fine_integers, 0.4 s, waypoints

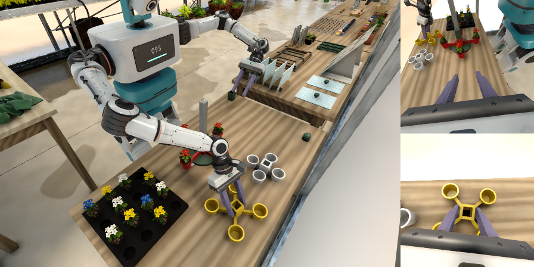R 672 -151 46, 49 -10 -87, -21 -98 0, 52. L 360 334 175, 0 -71 -71, -100 0 0, 54. Base. Camera 787 -501 749, -46 56 -69, 77 64 0
67178,-15089,4597,29710,-3130,7944,5215,35986,33444,17525,17614,-17591,7306,5399,0,0,0

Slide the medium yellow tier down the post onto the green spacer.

67172,-15088,5192,29704,-3136,7941,2922,35986,33446,17520,17615,-17590,7306,5399,-24,0,0
